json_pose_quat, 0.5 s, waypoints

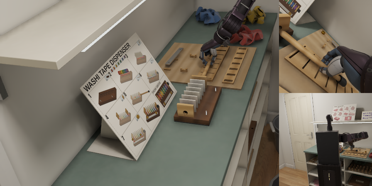R 496 -248 46, 0 -1 -100, 96 -26 0, 11, tips 13 27 104, 20 50 105, 5 50 105, -8 35 47, -18 35 43. Base. Camera 530 1129 785, 18 -83 -53, -98 -12 -14
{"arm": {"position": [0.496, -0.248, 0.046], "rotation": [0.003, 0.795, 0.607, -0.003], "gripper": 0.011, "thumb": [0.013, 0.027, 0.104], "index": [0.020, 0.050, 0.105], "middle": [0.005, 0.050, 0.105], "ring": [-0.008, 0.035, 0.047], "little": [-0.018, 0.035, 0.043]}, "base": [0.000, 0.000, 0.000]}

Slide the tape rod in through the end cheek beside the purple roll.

{"arm": {"position": [0.501, -0.240, 0.047], "rotation": [0.000, 0.795, 0.607, 0.001], "gripper": 0.000, "thumb": [0.014, 0.044, 0.098], "index": [0.019, 0.042, 0.102], "middle": [0.005, 0.042, 0.102], "ring": [-0.008, 0.036, 0.047], "little": [-0.018, 0.034, 0.044]}}
